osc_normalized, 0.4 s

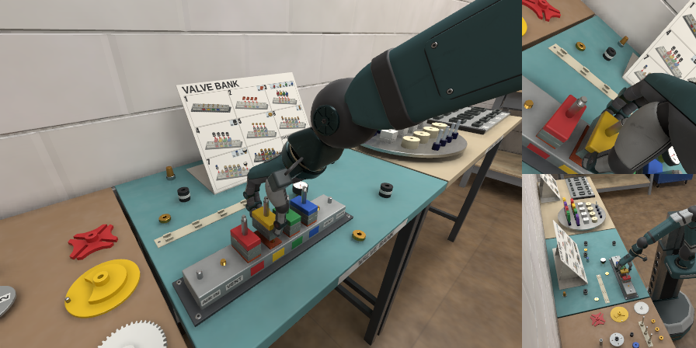R 142 -481 83, 5 0 -100, 6 -100 1, 47, tips 15 14 125, 21 76 125, 4 76 125. Base. Camera 333 -191 360, -47 -74 -47, -84 54 -2

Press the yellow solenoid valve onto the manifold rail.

[0.001, 0.003, -0.047, 0.000, 0.000, 0.000, 0.32, 0.000, 0.000, 0.000, 0.000, 0.000, 0.000, 0.000, 0.000, 0.000, 0.000, 0.000, 0.000]
